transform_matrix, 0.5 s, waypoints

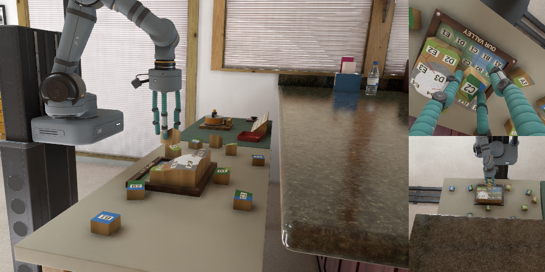R 398 -29 140, 0 7 -100, -96 28 2, 52. Base. Camera 726 -951 361, -21 95 -23, 97 22 4
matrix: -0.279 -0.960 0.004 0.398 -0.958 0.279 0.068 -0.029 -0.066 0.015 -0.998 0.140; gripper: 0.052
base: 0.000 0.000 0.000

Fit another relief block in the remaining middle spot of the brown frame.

matrix: 0.002 -1.000 -0.001 0.387 -0.998 -0.002 0.070 -0.020 -0.070 0.001 -0.998 0.074; gripper: 0.013
